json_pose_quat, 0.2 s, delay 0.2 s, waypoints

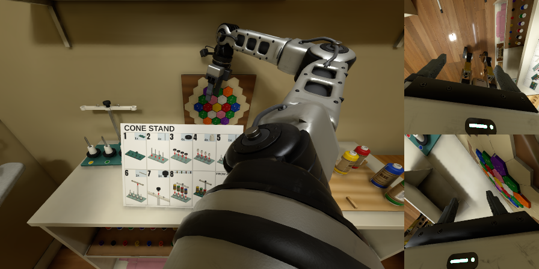R 281 -641 310, 22 -2 -98, -8 -100 0, 65. L 341 145 310, 0 0 -100, 0 -100 0, 110. Base. Head -66 35. Camera 76 -80 536, 33 -74 -58, -91 -41 0
{"right": {"position": [0.281, -0.641, 0.310], "rotation": [0.007, 0.993, -0.040, 0.111], "gripper": 0.065}, "left": {"position": [0.341, 0.145, 0.310], "rotation": [0.001, -1.000, 0.000, 0.001], "gripper": 0.110}, "base": [0.000, 0.000, 0.000], "head": [-1.148, 0.619]}

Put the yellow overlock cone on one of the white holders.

{"right": {"rotation": [0.005, 0.993, -0.035, 0.109]}, "left": {"rotation": [0.000, -1.000, 0.000, 0.000]}, "base": [-0.074, 0.009, -0.240], "head": [-1.146, 0.619]}
